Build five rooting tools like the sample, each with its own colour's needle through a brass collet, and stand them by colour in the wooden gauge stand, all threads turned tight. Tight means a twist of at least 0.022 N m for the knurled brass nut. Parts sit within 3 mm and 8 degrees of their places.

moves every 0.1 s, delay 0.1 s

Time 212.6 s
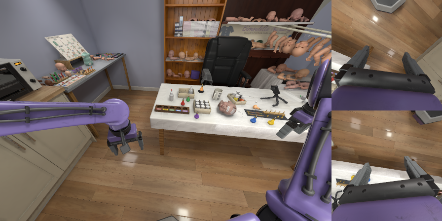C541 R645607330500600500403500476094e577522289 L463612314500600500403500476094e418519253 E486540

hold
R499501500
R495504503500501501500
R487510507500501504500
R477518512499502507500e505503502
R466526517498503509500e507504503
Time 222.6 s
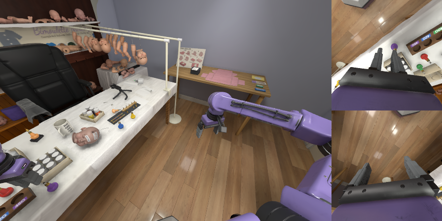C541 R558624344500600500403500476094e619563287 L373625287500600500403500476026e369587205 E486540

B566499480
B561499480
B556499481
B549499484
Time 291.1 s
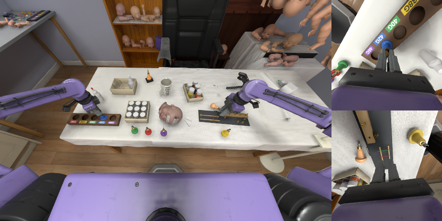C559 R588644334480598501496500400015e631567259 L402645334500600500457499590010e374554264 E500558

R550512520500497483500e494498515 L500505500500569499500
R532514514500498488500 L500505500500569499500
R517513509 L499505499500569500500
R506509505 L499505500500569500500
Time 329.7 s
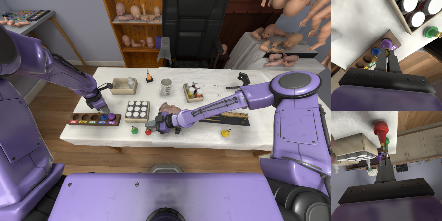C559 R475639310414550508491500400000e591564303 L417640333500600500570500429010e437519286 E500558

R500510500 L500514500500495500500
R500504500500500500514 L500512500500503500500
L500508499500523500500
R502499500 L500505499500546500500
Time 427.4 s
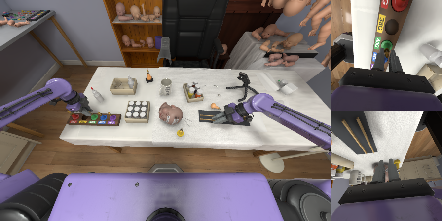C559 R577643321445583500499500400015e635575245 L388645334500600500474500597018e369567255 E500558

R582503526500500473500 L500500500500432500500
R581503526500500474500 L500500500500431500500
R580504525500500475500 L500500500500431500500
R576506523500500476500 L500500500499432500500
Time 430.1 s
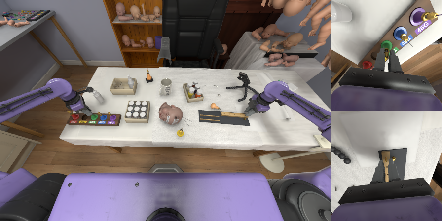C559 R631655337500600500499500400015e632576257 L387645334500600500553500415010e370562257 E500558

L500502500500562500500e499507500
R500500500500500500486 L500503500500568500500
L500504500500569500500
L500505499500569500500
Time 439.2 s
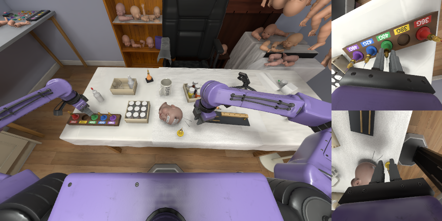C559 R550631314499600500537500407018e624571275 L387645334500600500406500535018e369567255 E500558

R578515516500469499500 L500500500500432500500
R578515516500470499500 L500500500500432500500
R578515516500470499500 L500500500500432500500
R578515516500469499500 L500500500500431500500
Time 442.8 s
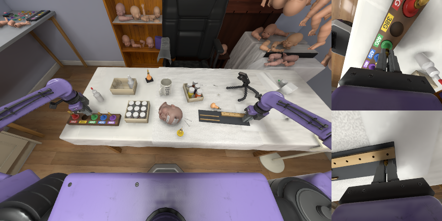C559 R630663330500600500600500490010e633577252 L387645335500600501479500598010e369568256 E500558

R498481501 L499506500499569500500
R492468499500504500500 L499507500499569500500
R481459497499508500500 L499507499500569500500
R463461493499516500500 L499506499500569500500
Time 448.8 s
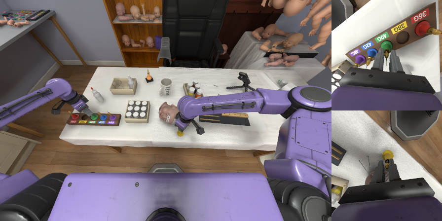C559 R525646309500600500435500424016e605570296 L388645334500600500426500567010e369567255 E500558

R499500499500451500500 L500503500500564500500
R499500499500447500500e502510500 L500504500500570500500
R499500499500446500500 L500505500500571500500
R498500499500446500500e501511500 L500506500500571500500e500501502
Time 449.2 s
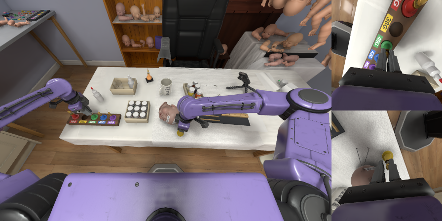C559 R524646308500600500487500401016e605573296 L387645335500600501493499600010e369568256 E500558

R498500499500446500500 L500507499499571500500e499506500
R498501500500450500500 L500507499499567500500e500505501
R499501500500465500500 L500506499499547499500
L499506499500524499500
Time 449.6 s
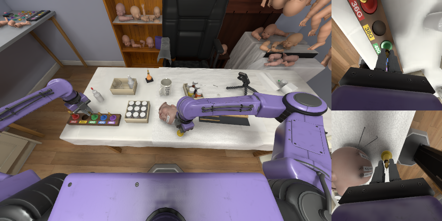C559 R523647308500600500549500413016e605577296 L387645335500600500570500572011e369569256 E500558

L499505499
hold
L500505499499500500500
hold
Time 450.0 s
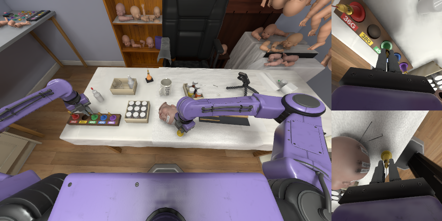C559 R524647308500600500557500418016e605577296 L387646335500600501578499562010e369569256 E500558

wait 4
R499500501
hold
hold
R499500501500521500484 L499505499500524500500
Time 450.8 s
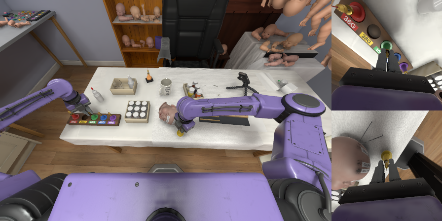C559 R523647308500600500556500417016e605577296 L387646335500600500578500562010e369569256 E500558

R499501501500543500500e498493502 L499505499500548500500e500501500
R499502501500559500500 L499505499500566500500e499503499
R500502500500563500500 L499505499500570500500
R500503500500563500500e497491502 L499505499500571500500
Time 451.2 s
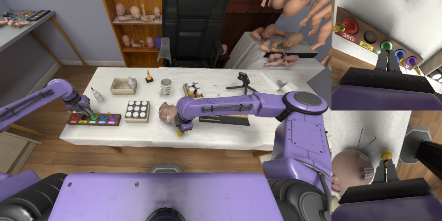C559 R523647308500600500519500402010e604575296 L387646335500600500598500521010e369569256 E500558

R500504500500563500500 L499505499499567500500
R500504500500563500500e496491502 L499505499499547500500
R500504501499563500500e495492502 L499505500499524500500
R500504500499563500500e495491502
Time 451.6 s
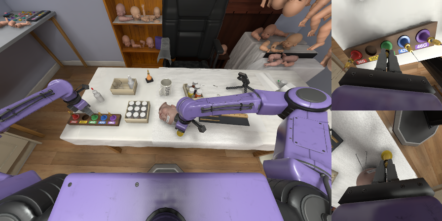C559 R523647309500600501436501423010e603570297 L387646335500600500582500443010e369570256 E500558

R500504500499563500500e495490502 L499504500500501500510
R500504500500563500500e497490501 L499501500500500500500
R500504500500564500500e497490501 L499497501
R500504500500564500500e495490502
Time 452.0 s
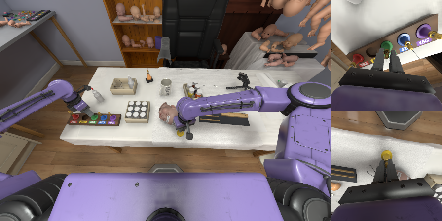C559 R524647308500600500400500490010e602565297 L388646334500600500580500440020e369570255 E500558

R500504500500563500500e495489502 L501496501
R500504500500563500500e494489502
R500504500500560501500e497489500
R500504500500542501500e498493500
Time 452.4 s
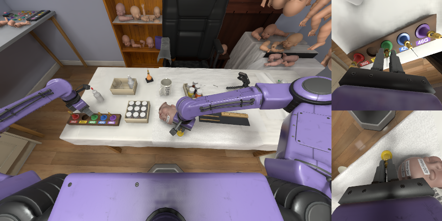C559 R523647308501600500423500563010e600561298 L388645335500600500580500440020e369570255 E500558

hold
hold
R500504500500501500510
R500504500500500500508
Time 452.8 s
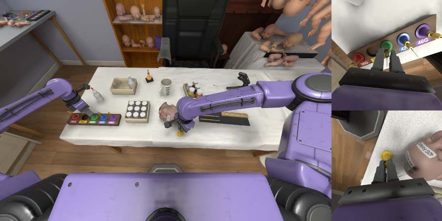C559 R523647308500600500443500582012e600560298 L388645335500600500580500440020e369570255 E500558

R500500500
R500489499
R501477499500499500500
R504460500500496500500e509482489
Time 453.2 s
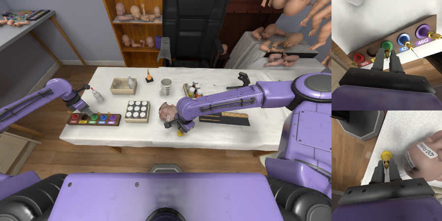C559 R523647308500600500443500582018e600559297 L388645334500600500580500440020e369570255 E500558

R510450500500490500522e517480482
R526454500499476500500e532490473
R543466499499460500500e544504463
R559480499499446499500e554518453
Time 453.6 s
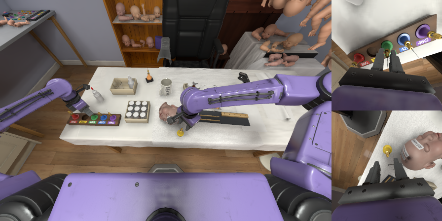C559 R529630308500600500429500570040e611554288 L388645334500600500580500440020e369570255 E500558

R567488499500439499500e553526445
R570492499500436499500e548530439
R570493500500435499500
R569493500500435499500
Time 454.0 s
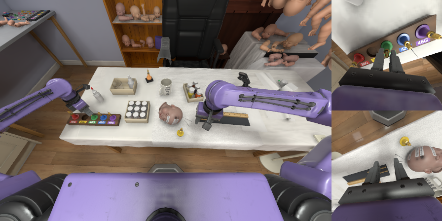C559 R552625308499600501400499504040e628563266 L387645334500600500580500440020e369570255 E500558

R566493499499438498500
R554494499499449498500
R540496499499463498500
R522499500500480499500
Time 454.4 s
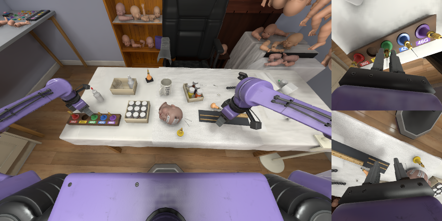C559 R573622308500600500421500439040e634570249 L387645334500600500580500440020e369570255 E500558

R510500500500491499500
hold
hold
hold
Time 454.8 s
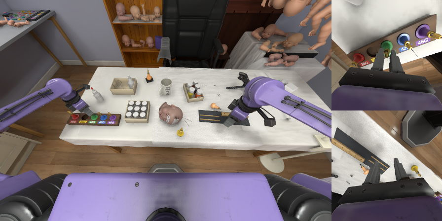C559 R577622307500600500430500429040e635571246 L388645334500600500580500440020e369570255 E500558

hold
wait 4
L500492500
L500482499
L503466499500499500500
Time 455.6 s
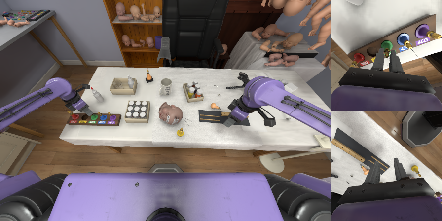C559 R577622307501600500429501429040e635571247 L387643334500600500580500440020e369570255 E500558

R500500499 L509456498500496500503
L524456496500489500500
L540466493499482500500
L557481489499474500500
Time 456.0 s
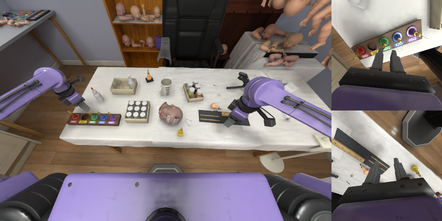C559 R577622307501600500429501429040e635571247 L395628333500600501587500450023e369568253 E500558

L569493487499468500500
L576500486500465500500
L578502485500464499500
L578502485500463499500e517477535
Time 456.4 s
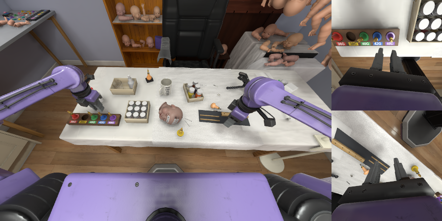C559 R577622307501600500429501429040e635571247 L420626328500600500599501488023e372561260 E500558

L578502485500463499500
L579503485500463499500
L579503485500464499500
L579503485500464499500e548467547
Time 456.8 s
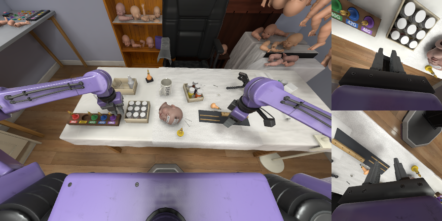C559 R577622307501600500429501429040e635571247 L448627323499600500594500533023e382551276 E500558

L579502485500464499500e555469545
L580502486500463499500e562472542
L580502486500463499500e569473537
L580502485500463499500e574476531
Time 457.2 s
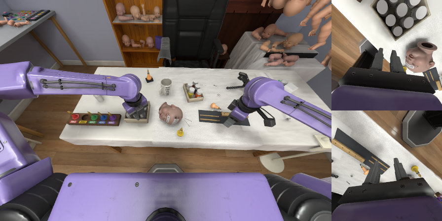C559 R577622307501600500429501429040e635571247 L472628318499600500574501567023e397542288 E500558

L580502485500463498500
L580502486500463498500
L579503486500464498500
R500500500 L574504487500467499500e575494503
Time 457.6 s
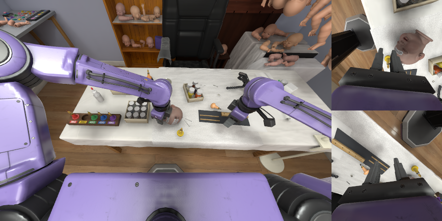C559 R577622307501600500429501429040e635571247 L500629313499600500537500593023e425534297 E500558

L565506488500471499500e565500499
L548507491500479499500e547503498
L531507495501486498500e531503498
L516505498
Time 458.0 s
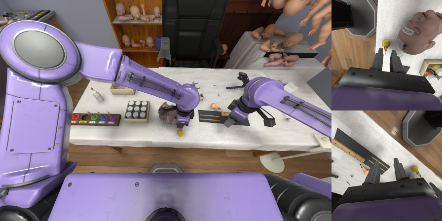C559 R577622307501600500429501429040e634571247 L522631308499600500503500600023e451533296 E500558

L506502500500497499500
hold
hold
hold
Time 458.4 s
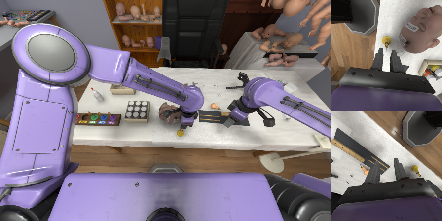C559 R577622307501600500429501429040e635571246 L524632308500600500501500600023e453533297 E500558

L500509500
L500518499
L500529499
L500534500
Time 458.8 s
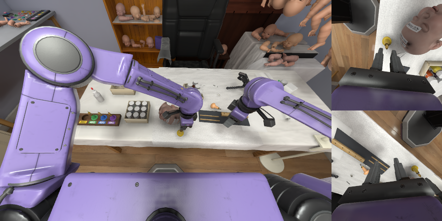C559 R577622307501600500429501429040e635571247 L524637308500600500501500600023e455535298 E500558

L500531500
L500523500
L500512500
hold
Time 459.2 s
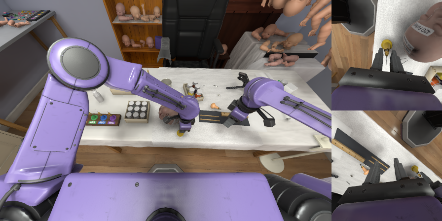C559 R577622307501600500429501429040e635571246 L524647308500600499501501600023e458540299 E500558

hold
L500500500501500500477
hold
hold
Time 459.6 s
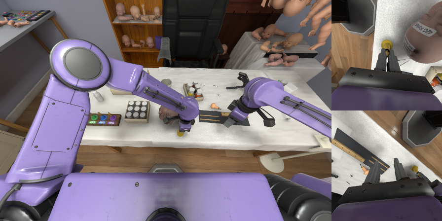C559 R577622307501600500429501429040e635571247 L524647308500600500501500600010e459540299 E500558

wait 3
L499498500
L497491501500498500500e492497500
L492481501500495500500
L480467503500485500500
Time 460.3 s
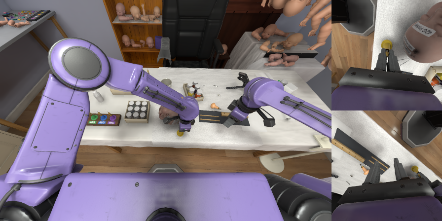C559 R577622307501600500429501429040e635571246 L523645308500600501499499600010e456538299 E500558

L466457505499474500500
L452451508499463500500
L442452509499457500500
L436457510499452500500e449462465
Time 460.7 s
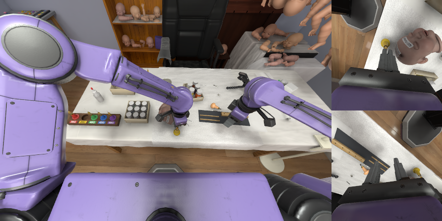C559 R577622307500600500429500429040e635571247 L511630310501600500467500594000e442524291 E500558

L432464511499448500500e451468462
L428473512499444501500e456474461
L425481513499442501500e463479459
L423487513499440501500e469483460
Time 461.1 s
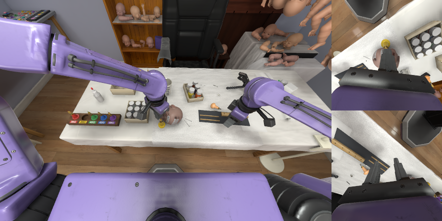C559 R577622307500600500429500429040e635571246 L486618315501600500417501555000e426514277 E500558

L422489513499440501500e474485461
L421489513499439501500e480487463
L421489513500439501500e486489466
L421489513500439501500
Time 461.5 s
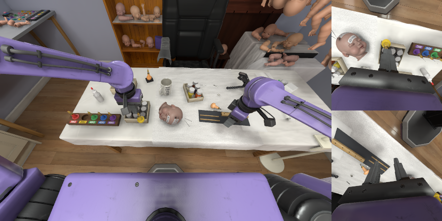C559 R577622307500600500429501429040e635571246 L459614320501600500401501485000e417509264 E500558

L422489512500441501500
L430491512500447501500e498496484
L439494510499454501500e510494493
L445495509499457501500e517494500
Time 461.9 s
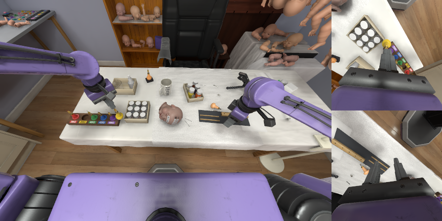C559 R577622307501600500429500429040e635571247 L433610324501600500434501425000e416507257 E500558

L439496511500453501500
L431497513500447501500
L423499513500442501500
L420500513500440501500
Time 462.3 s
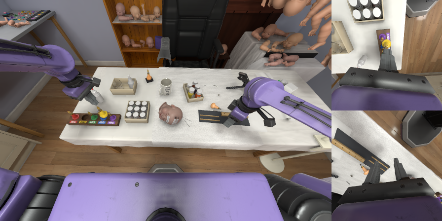C559 R577622307500600500429500429040e634571247 L411609328501600500488500401000e419507261 E500558

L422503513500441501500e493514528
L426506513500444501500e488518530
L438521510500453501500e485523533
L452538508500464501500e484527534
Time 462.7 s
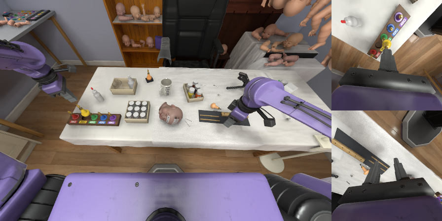C559 R577622307501600500429501429040e635571246 L384610333501600500556499417000e416513271 E500558

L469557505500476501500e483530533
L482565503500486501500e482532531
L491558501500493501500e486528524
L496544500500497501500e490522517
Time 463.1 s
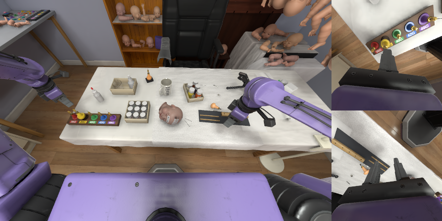C559 R577622307501600500429501429040e635571246 L373630335501600500577499436000e410524282 E500558

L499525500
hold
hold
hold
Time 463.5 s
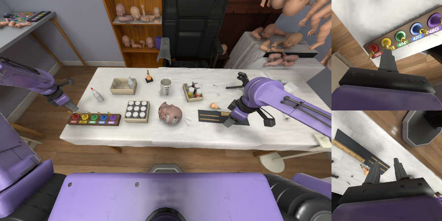C558 R577622308500600500429500429040e634571247 L372636336500600500578500438000e408527285 E500558

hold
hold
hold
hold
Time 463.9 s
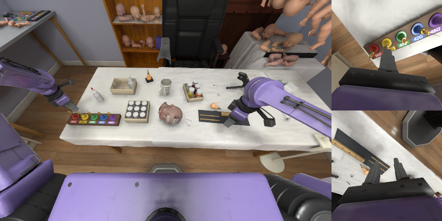C559 R577622308500600500429501429040e634571247 L372636336500600500578500438000e409527285 E500558

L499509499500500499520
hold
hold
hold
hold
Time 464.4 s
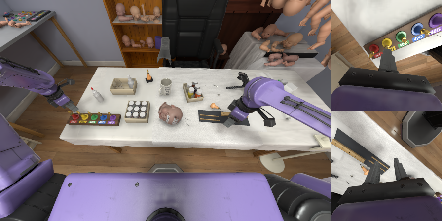C559 R577622308500600500429501429040e634571247 L372636336500600501579501438000e408526284 E500558

hold
hold
hold
L502498499500498500500
